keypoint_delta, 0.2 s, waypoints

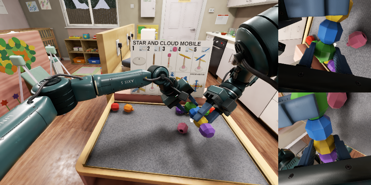R 218 312 311, -66 68 -33, 71 71 5, 40. L 208 312 392, 71 71 5, -70 71 -7, 40. Base. Camera 435, 0 53 85, 100 0 0

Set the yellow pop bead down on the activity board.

R500494509509514510491494510 L509501484507492485489512483 B499500500
